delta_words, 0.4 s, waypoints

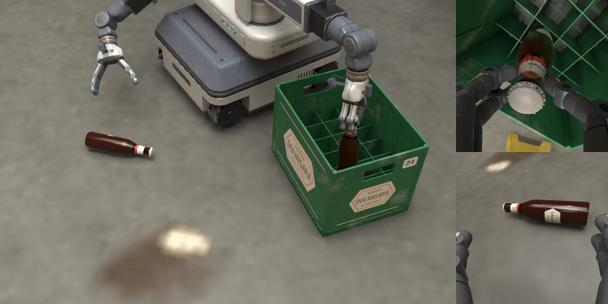R -406 1274 1560, 18 47 -86, -97 21 -8, 126, tips 0 -75 146, 12 74 147, -12 74 147. L 341 1112 1180, 4 98 -21, 59 15 79, 25, tips 0 21 145, 12 -23 147, -12 -19 146. Camera 1436, -1 72 70, 100 1 0

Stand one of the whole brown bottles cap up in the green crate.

R right 0 L right 4 down 36 near 15 tipaway 3 tipleft 1 close 15t500481492i500524490m500508497
